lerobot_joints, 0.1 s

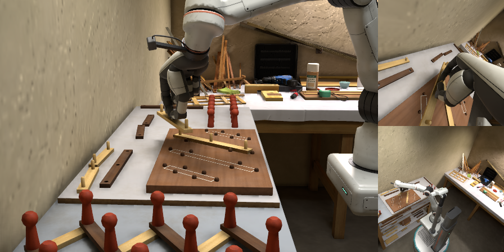R joints -29 22 83 -69 98 74, 641 159 99, 2 -3 -100, 40 -92 3, 0, tips 25 54 154, 27 78 156, 9 64 89, -14 61 80, -31 60 72. Torso joints 402. Base. Camera 543 1243 363, 5 -97 -25, -100 -6 -1
{"j1.pos": -29.0, "j2.pos": 21.9, "j3.pos": 83.2, "j4.pos": -69.1, "j5.pos": 97.7, "j6.pos": 74.5, "grip.pos": 0, "thumb_x.pos": 24.9, "thumb_y.pos": 53.7, "thumb_z.pos": 153.6, "index_x.pos": 26.5, "index_y.pos": 78.0, "index_z.pos": 156.3, "middle_x.pos": 9.0, "middle_y.pos": 64.0, "middle_z.pos": 88.8, "ring_x.pos": -14.3, "ring_y.pos": 61.1, "ring_z.pos": 79.7, "little_x.pos": -31.4, "little_y.pos": 59.8, "little_z.pos": 72.1, "t1.pos": 401.5, "forward.pos": 0.0, "left.pos": 0.0, "turn_left.pos": 0.0}

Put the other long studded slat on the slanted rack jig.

{"j1.pos": -34.0, "j2.pos": 17.2, "j3.pos": 90.9, "j4.pos": -68.0, "j5.pos": 91.5, "j6.pos": 75.5, "grip.pos": 0, "thumb_x.pos": 25.7, "thumb_y.pos": 58.9, "thumb_z.pos": 151.5, "index_x.pos": 27.4, "index_y.pos": 72.6, "index_z.pos": 153.6, "middle_x.pos": 9.0, "middle_y.pos": 63.6, "middle_z.pos": 88.9, "ring_x.pos": -14.6, "ring_y.pos": 60.8, "ring_z.pos": 79.8, "little_x.pos": -30.9, "little_y.pos": 59.8, "little_z.pos": 71.9, "t1.pos": 401.4, "forward.pos": -0.1, "left.pos": -0.1, "turn_left.pos": 0.0}
